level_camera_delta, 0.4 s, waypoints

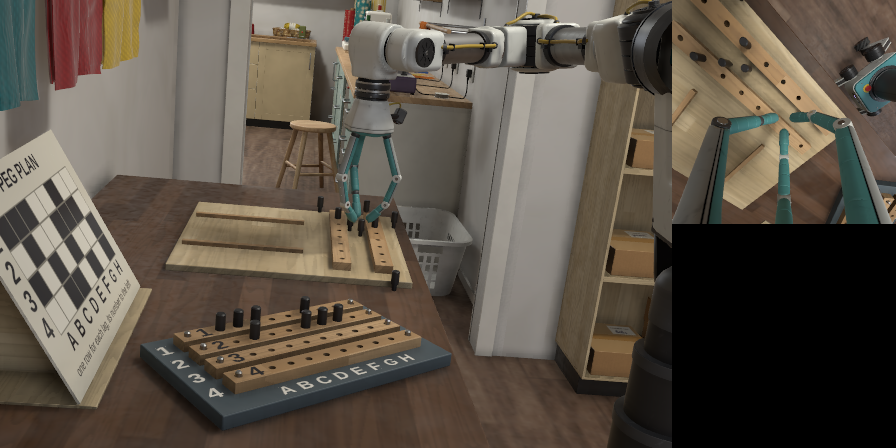R 76 370 1391, 0 100 0, 29 0 -96, 20, tips 0 -16 199, 14 8 200, -14 8 200. Base. Camera 453, 2 27 96, 100 -9 0

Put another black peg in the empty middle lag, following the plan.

R511518597500523500501t500500500i500500500m500500500 B500500500
